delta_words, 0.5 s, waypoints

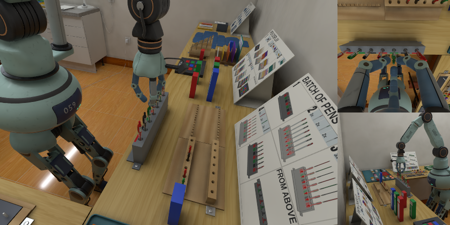R -37 312 452, 0 100 0, -70 0 -72, 17, tips 0 -17 147, 14 8 146, -14 9 147. Base. Camera 1270, 4 62 78, 100 -6 0

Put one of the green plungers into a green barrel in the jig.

R down 5 away 1 close 11t500506500i496498501m505497500
